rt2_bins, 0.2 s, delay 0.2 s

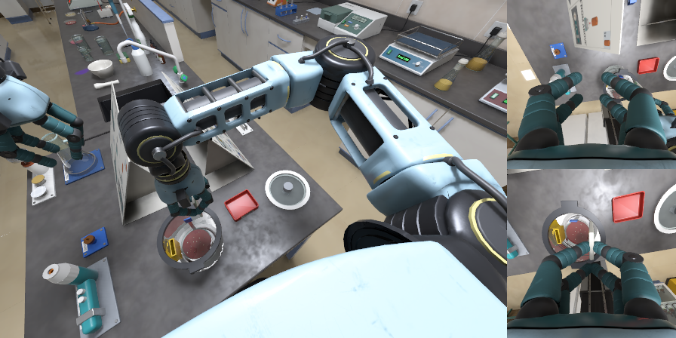R 346 4 1143, 0 -1 -100, -6 -100 1, 0, tips 19 -8 130, 19 8 130, -19 5 130, -19 -5 130. L 490 180 1271, 0 0 -100, -6 -100 0, 26, tips 19 21 131, 19 -21 131, -19 -21 131, -19 21 131. Base. Camera 120 -32 1542, 52 -26 -82, -45 -89 0

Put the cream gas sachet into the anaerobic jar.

0 123 142 120 128 128 128 255 128 128 128 128 128 128 128 128 128 128 128 128 128 128 128 128 128 128 197 128 128 128 128 128 128 128 128 128 128 128 128 128 128 128
